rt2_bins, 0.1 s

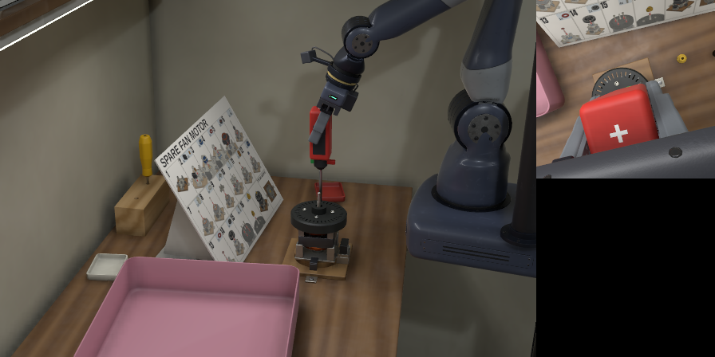R 377 84 287, 36 5 -93, 13 -99 0, 42. Base. Camera -75 1651 912, 31 -86 -41, -94 -34 0

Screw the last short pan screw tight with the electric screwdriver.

0 128 128 128 128 128 128 181 128 128 128
